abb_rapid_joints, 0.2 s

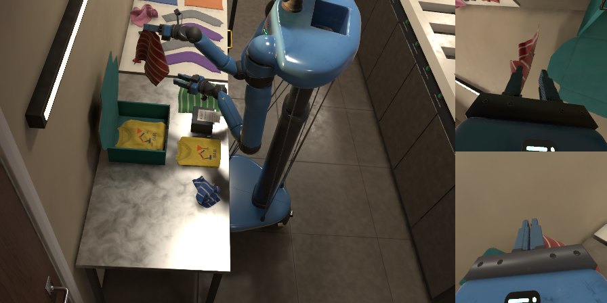R joints -19 12 123 -21 -53 -130, 644 -90 432, 100 4 -9, -2 -82 -57, 6. L joints -50 -15 114 -68 -42 67, 465 -29 222, 97 -19 -13, 20 98 0, 35. Torso joints 732. Base. Camera 53 1448 1653, 4 -62 -79, -96 -23 13
T_ROB_R: MoveAbsJ [-19.0,12.3,123.4,-21.4,-52.8,-130.2], vmax, fine, tool0;
T_ROB_R: g_MoveTo 6.0;
T_ROB_L: MoveAbsJ [-50.1,-14.9,114.3,-67.7,-42.3,67.1], vmax, fine, tool0;
T_ROB_L: g_MoveTo 35.1;
Set_torso [732.4];
Set_base [0.0,0.0,0.0];

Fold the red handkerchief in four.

T_ROB_R: g_MoveTo 3.4;
